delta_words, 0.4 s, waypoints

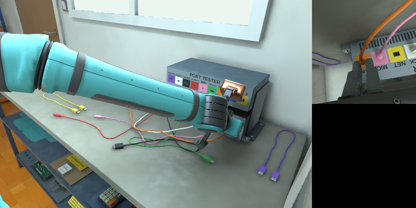R 251 390 579, 52 61 60, -76 0 65, 9. Base. Camera 465, 1 46 89, 100 -1 0

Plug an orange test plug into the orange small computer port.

R right 13 down 14 away 4 tipright 1 close 9 B500500500
